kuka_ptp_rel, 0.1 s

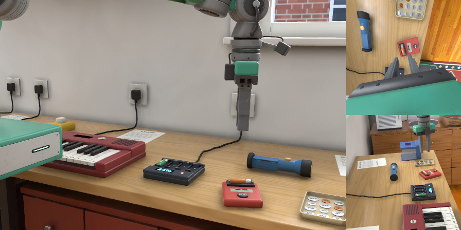R joints -34 41 13 53 -2 72 16, 570 361 170, 0 0 -100, 33 -94 0, 30. Torso joints 490. Camera 791 -468 355, -43 88 -19, 90 43 1

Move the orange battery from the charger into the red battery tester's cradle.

END
